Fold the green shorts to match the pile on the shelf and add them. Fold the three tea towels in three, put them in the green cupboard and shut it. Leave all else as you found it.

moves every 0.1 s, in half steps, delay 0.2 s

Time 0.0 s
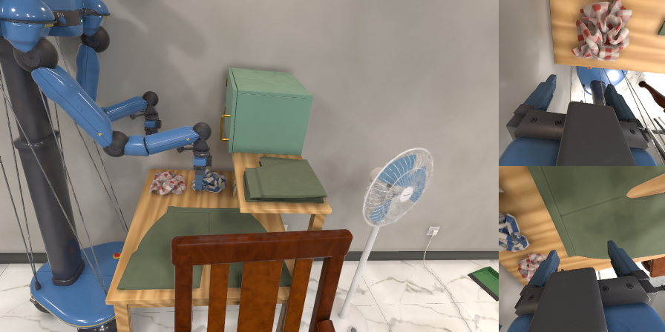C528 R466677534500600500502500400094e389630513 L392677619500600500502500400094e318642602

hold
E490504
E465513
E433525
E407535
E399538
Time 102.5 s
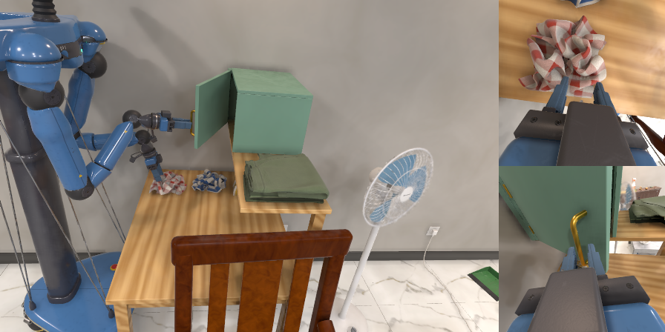C528 R448624565590514541542500409024e361666489 L407714595531595503511500401050e310660579

R501482436502470498486
R512480443502468500500
R519478454502466500500
R536478473502466498500
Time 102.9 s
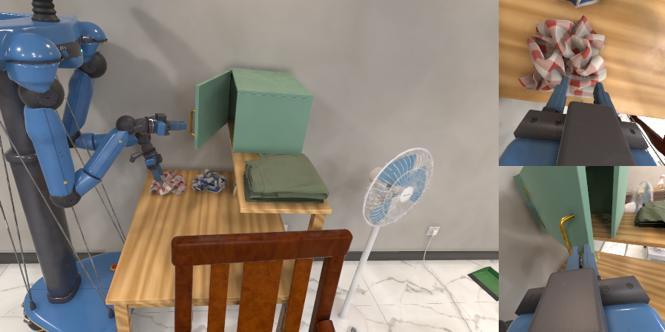C528 R446621552579513559560500420009e354667479 L407714595531595503511500401050e310660579

R556476492502464498496
R568476503502462500500
R571476505502462500495
R559476516502464500500
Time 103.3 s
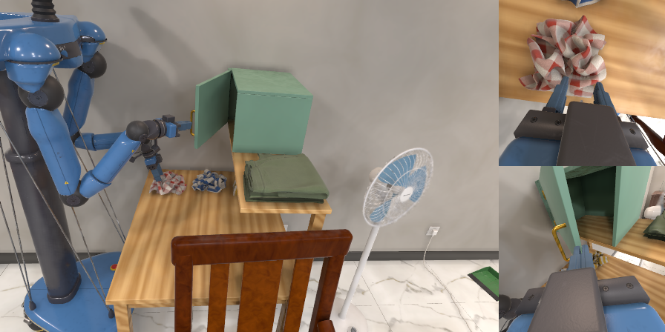C528 R454616545561512578579500439001e365666482 L406714595531595503511500401050e310660579

R542474531500466500500
R518474549500470500500
R495474565500474500500
R473480568500480500500
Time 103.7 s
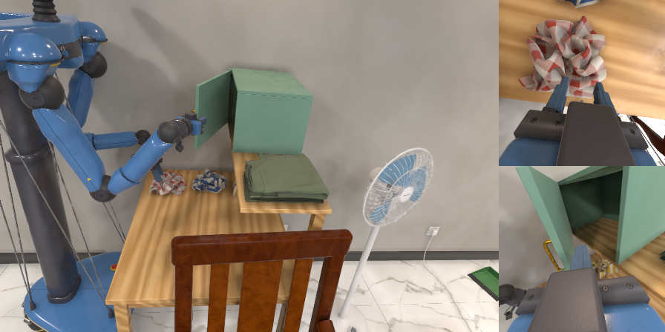C528 R467611549537511592593500463000e389660484 L407714595531595503511500401050e310660579

R456486561500484500500
R442492551500488500500
R429496539500490500500
R424498534500492500500
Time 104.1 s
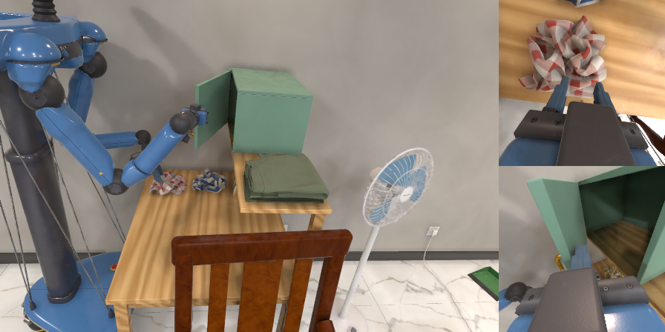C528 R463606563521511597598500479000e396656490 L407714595531595503511500401050e310660579

R424498534500494500500
R429500539500494500500
R433500547500494500500
R438500551500496500500
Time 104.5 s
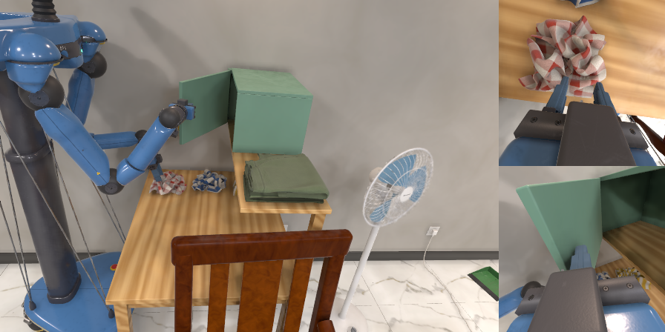C528 R445606572514511598599500486000e387659493 L407714595531595503511500401050e310660579

R438500553500496500500
R442500555500496500500
R448500556500496500500
R452500560500496500500
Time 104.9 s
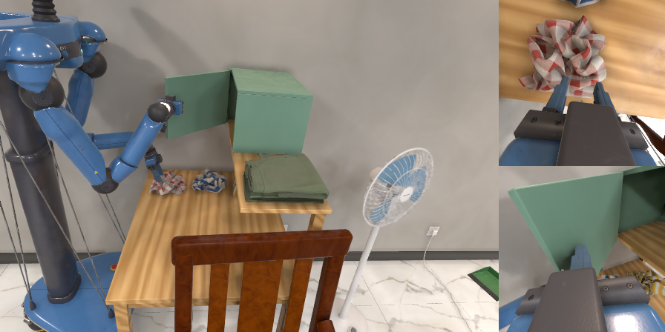C528 R432606582511511599599500489000e382660496 L407714595531595503511500401050e310660579

R455498562500496500500
R458498561502496500500
R464500559
R470500554500498500500
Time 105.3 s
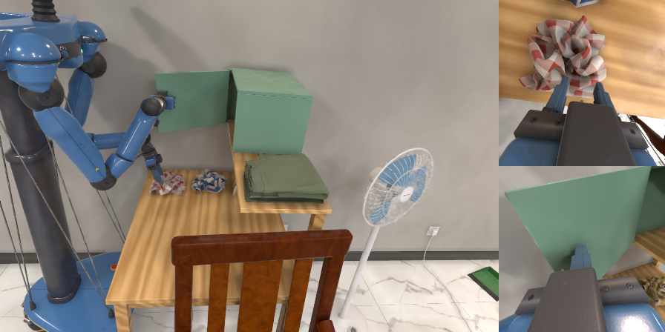C528 R421606596508511599600500491000e379660502 L407714595531595503511500401050e310660579

R476498548
R481500546
R485500543
R487500537
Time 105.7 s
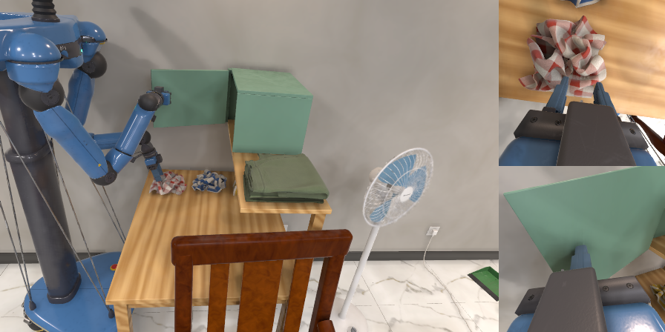C528 R414606608507510599600500493000e377659508 L407714595531595503511500401050e310660579

R490500531
R492498527
R494498525
R496500520
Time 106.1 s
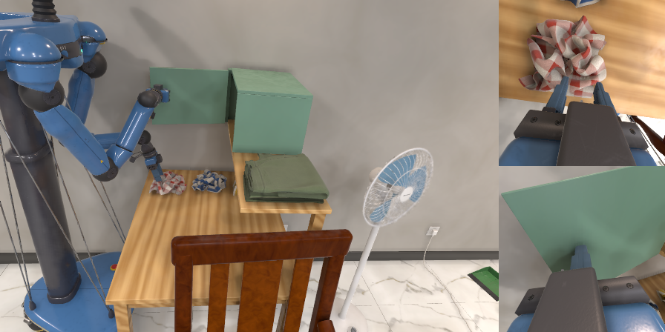C528 R411606617507510599600500493000e377657513 L407714595531595503511500401050e310660579

R495500516
hold
R500500502
hold
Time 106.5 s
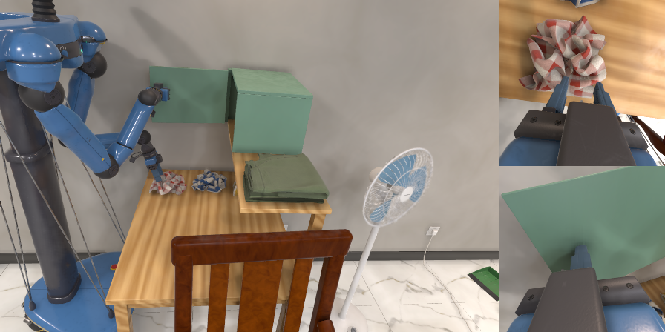C528 R410606621507510599600500493000e376656515 L407714595531595503511500401050e310660579

hold
R505502484 L498500500498494502500
R509508465498500500510 L496502498496484504500
R516514447496500500506 L494502496494476506500
R521518432496500500507 L494502494492470507500
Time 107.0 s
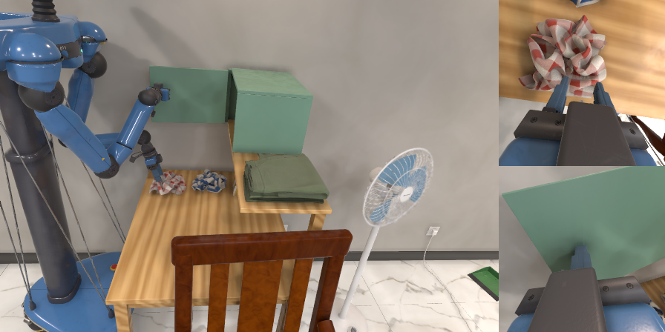C528 R410606620507510599600500493000e376656514 L406714595530595503513499401050e310660579

R521518426 L492502495490466507500
R521518428498500500500 L492502495490466507500
R521520428496500500500 L492502495493466509500
R521520428496500500505 L492502495493466509500
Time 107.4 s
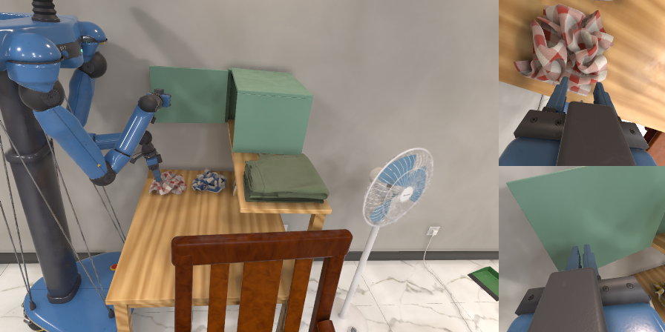C528 R415610606507513599600500493006e376660505 L405715595525597504535495406050e311661581

R523520430496500500500 L492504495490468507500
R523520430496498500504 L492504495490468507497
R521522428496500500500 L489504493492466507500
R519526428496500500504 L491504493492466507500
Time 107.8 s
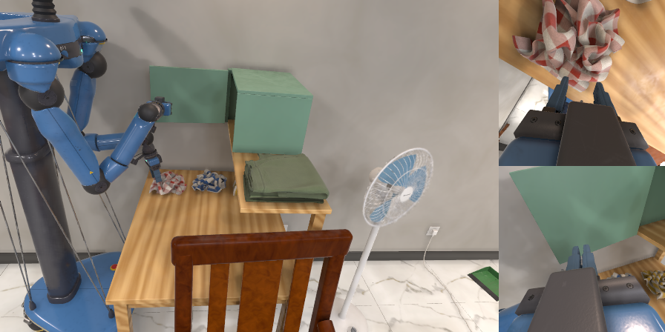C528 R419614590507516599600500493008e374663496 L403715593518598503558492419050e313662582

R519530430496500500500 L492504495494466504500
R519534432494500500505 L492504497496466502500
R519538432494500500500 L492506495496464504500
R519538432494500500505 L492506495496464504500
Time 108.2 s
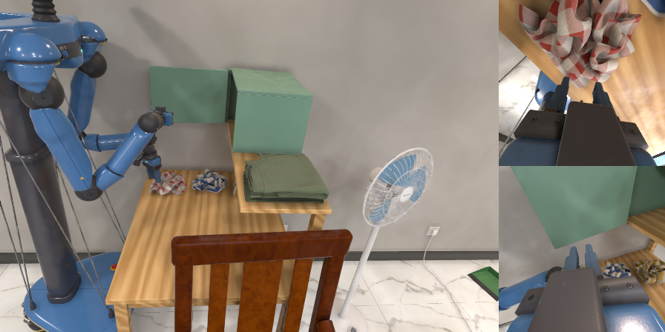C528 R424620574507518598600500493016e370665488 L401716592513599502578491438047e314662582

R519538432494500500500 L492506495496466502500
R519538430494500500505 L490506495496466502500
R517538431494500500500 L490506495496464502500
R517540433494500500504 L492508495496464502497
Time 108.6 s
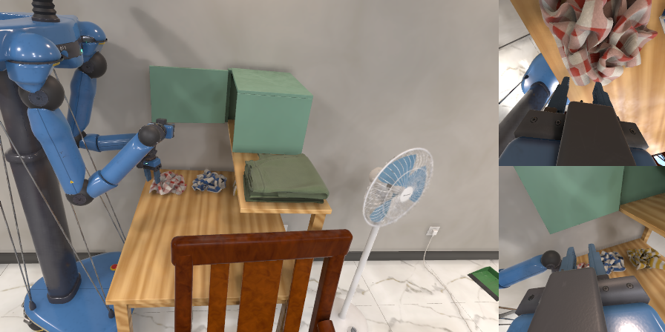C528 R428628559507523597600500493026e366666482 L399718591510599502592491461047e314662583

R519538432494500500500 L492508497496466504500
R519538432492500501505 L492506497496466504500
R517538437492500501500 L494506496496466502500
R517540439494500500507 L494510496496468502500
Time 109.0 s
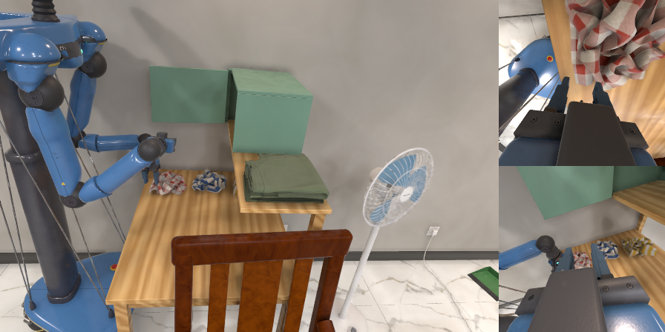C528 R432637543507527596600500493035e363667479 L397719590507600502599493488047e313662583

R515548435492500501500 L494518496498480502500
R515556433488500501503 L496526496
R512550445490500501500 L498524496
R509536461492500501500 L498518498
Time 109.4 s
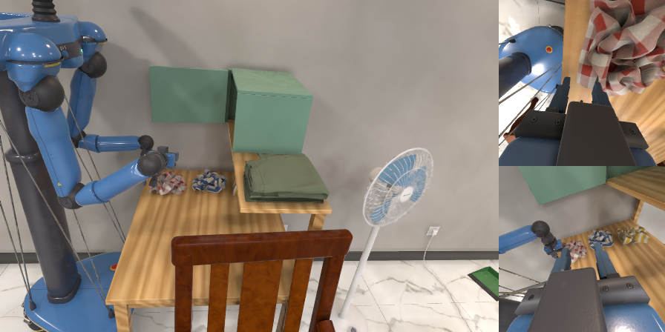C528 R436648526506533594600500493050e362667477 L396723589505600501599495511044e313662584

R504518480 L500510500
R502504496 L500504502
hold
hold
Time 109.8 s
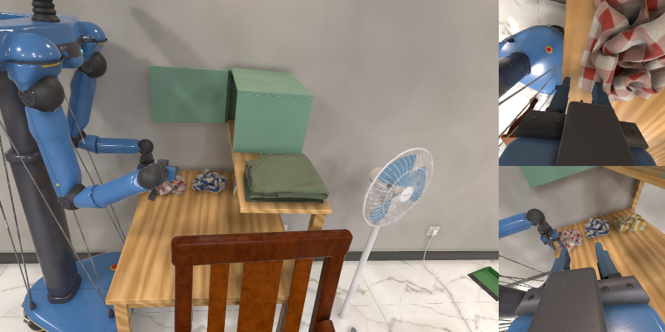C528 R438655519506537593600500493050e363667477 L396726589505600501599495510044e313662584

hold
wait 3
R500500502
hold
R500500500
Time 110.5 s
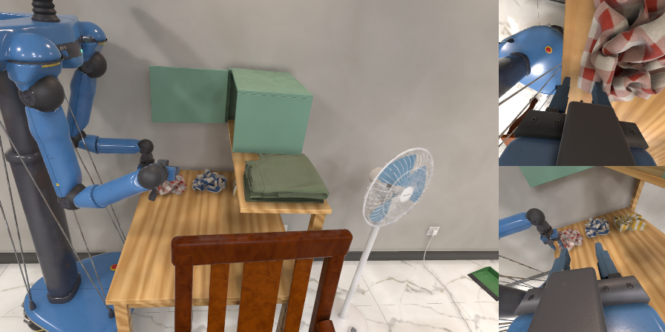C528 R438655519506537593600500493050e363667477 L396726589505600501599495510044e313662584

hold
L498504498
L496516498
L496522498500500500497
L498518498
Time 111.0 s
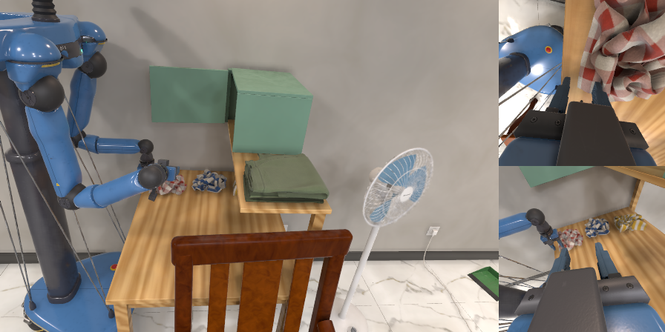C528 R438655519506537593600500493050e363667477 L395727589505600501599495510044e313662584

L498512500
L500510500
L500508500
hold
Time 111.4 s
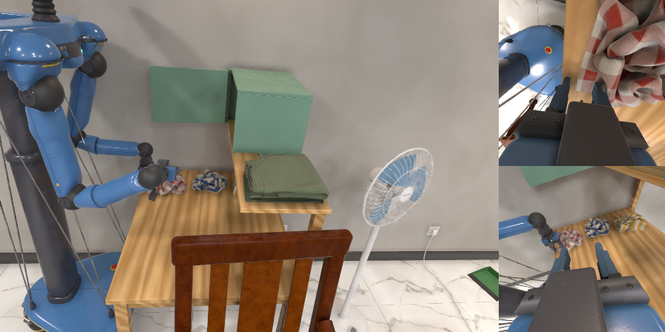C528 R438655519506537593600500493050e363667477 L395731588505600501599495510041e313662584

hold
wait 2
L500502500500500498494
L502502500500500498487
L504502502
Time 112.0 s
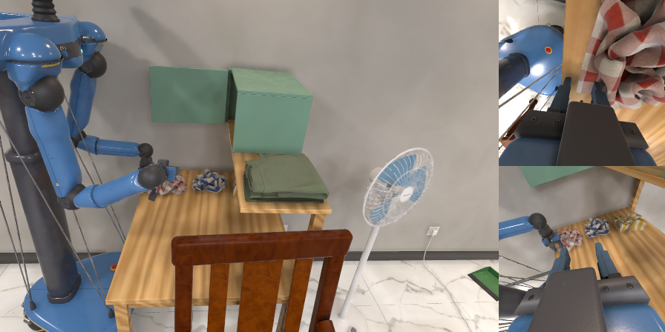C528 R438655519506537593600500493050e363667477 L395732588505600501599495510041e313662584

L510502501500500496486
L512502501
L512502501502500496490
L512502501502500496490
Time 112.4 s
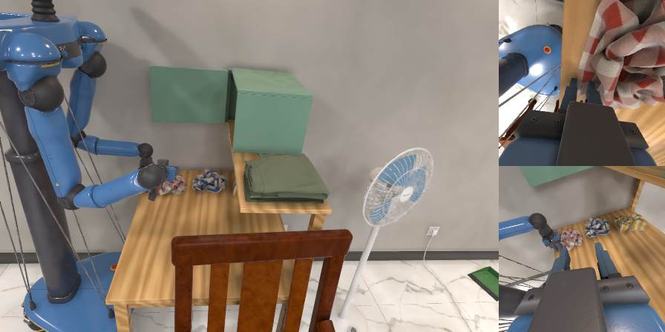C528 R438655519506537593600500493050e363667477 L395732588506600500599494510021e313662584

L508500501500500496496
L508502501
L508502501500500498495
L510502501500500496500
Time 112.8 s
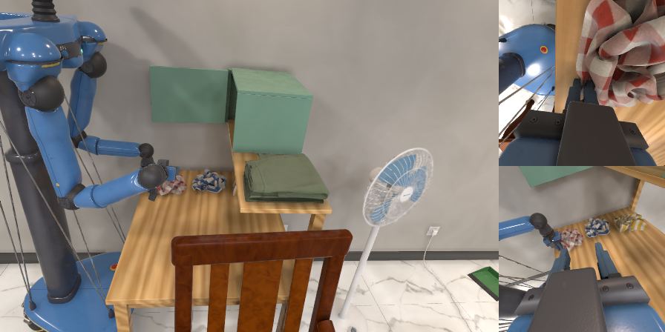C528 R438655519506537593600500493050e363667477 L397732589508600501599492510007e314662584

L508502501
L504502500502500498500
L502502500
hold
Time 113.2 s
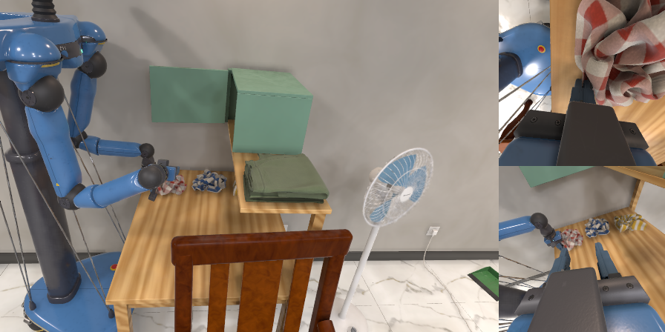C528 R438655519506537593600500493050e363667477 L399732589510599501599490510003e314662584

hold
hold
L506488498500506498500
L512470493502516496500
L517450491505526492500
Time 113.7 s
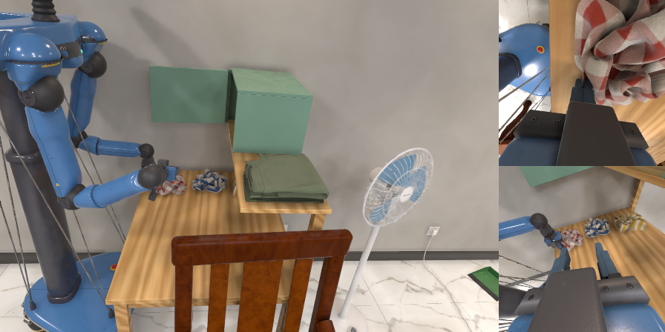C528 R438655519506537593600500493050e363667477 L399731589511599501599489510003e314662584

L521436488507532489500
L527432484507532489500
L531434484507532491500
L529446488511534491500
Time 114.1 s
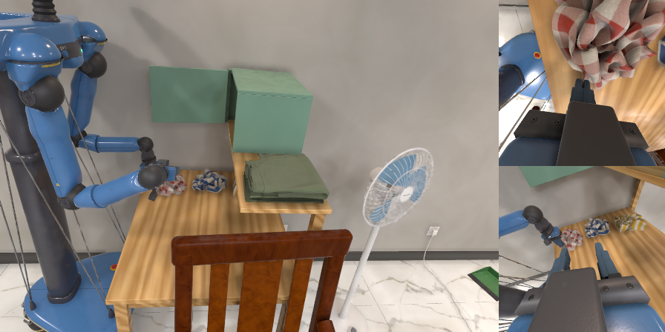C528 R438655519506537593600500493050e363667477 L404719586518598503598483489003e313662585

L523460492515532491500
L519468493515532491500
L519468493515532491500
L521464492515530491500
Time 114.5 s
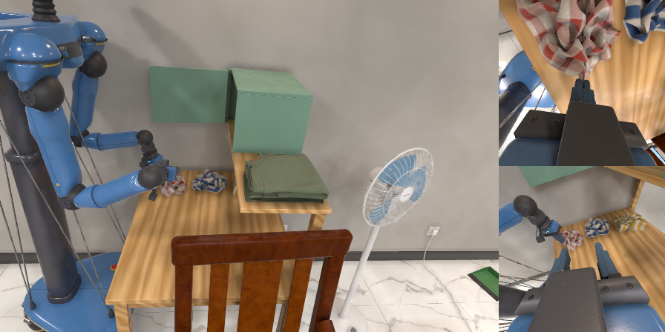C528 R438655519506537593600500493050e363667477 L410708584526596506590478463003e316663588

L523464490515530491500
L525464490515532491500
L525464490515532491500
L525462490515532491500
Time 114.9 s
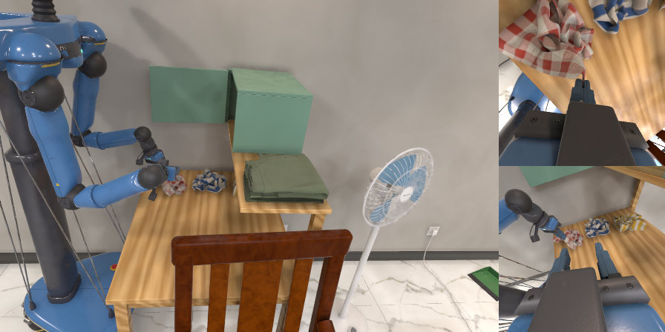C528 R438655519506537593600500493050e363667477 L415701582534593510577478440003e317663590

L525462488515532491500
L523462490515530491500
L523462490515530491500
L525462488515532491500
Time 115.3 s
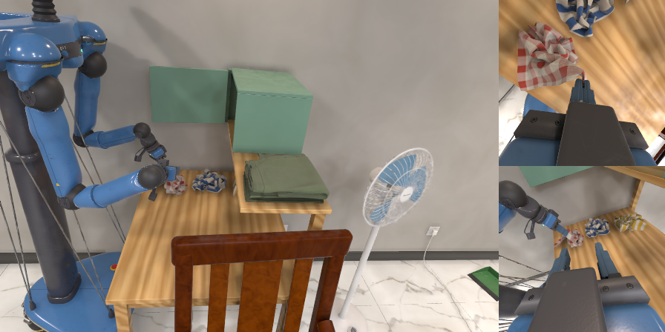C528 R438655519506537593600500493050e363667477 L420692580544589512558482420003e320664591

L525462488515532491500
L525464488517532491500
L525462488515532489500
L523462490515532489500
